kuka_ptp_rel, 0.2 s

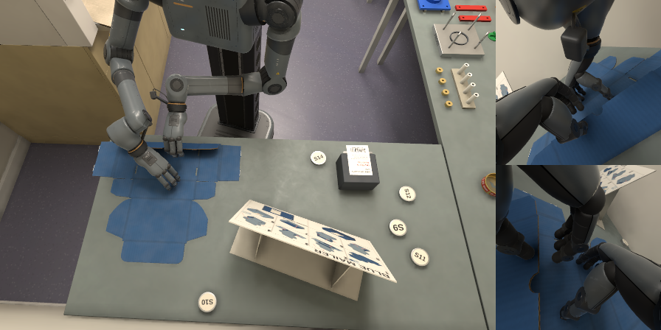R joints 15 29 -34 107 49 -66 -27, 498 -60 18, 1 1 -100, 38 92 2, 85, tips 17 -4 123, 28 97 125, 6 97 124, -17 97 121. L joints 0 4 -64 103 -50 -86 76, 414 -50 63, 28 6 -96, -93 -23 -28, 22, tips 17 -29 122, 25 -66 123, 6 -70 123, -15 -72 121. Torso joints 652. Base. Camera 813 361 1020, -39 -13 -91, -30 95 -1

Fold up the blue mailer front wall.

R: PTP_REL {A1 -0.06, A2 0.04, A3 0.01, A4 0.14, A5 -0.03, A6 -0.02, A7 0.04}
R: GRIP(83.8)
L: PTP_REL {A1 1.38, A2 -3.01, A3 2.59, A4 2.47, A5 10.12, A6 -6.13, A7 -5.82}
L: GRIP(15.0)
L: SET_thumb({thumb_x 0.8, thumb_y -4.0, thumb_z -0.6})
L: SET_index({index_x -0.3, index_y 2.9, index_z -0.2})
L: SET_middle({middle_x 0.0, middle_y 2.5, middle_z -0.1})
L: SET_ring({ring_x 0.2, ring_y 2.1, ring_z 0.0})
